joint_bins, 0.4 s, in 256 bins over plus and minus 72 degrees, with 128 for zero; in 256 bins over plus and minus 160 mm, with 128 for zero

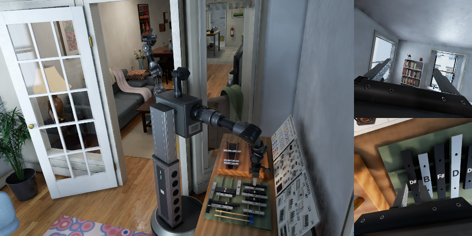R joints 62 93 -111 106 -40 -11 -25, 237 -601 52, 0 0 -100, -84 -54 0, 28. L joints 125 50 -5 55 -58 81 140, 175 491 1028, -63 -71 33, -75 66 -3, 110. Torso joints 803. Base. Camera -1086 -1409 1241, 57 71 -40, 76 -64 -6

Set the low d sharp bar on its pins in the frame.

124 124 126 124 134 128 128 65 128 128 128 128 128 128 128 255 128 128 128 128
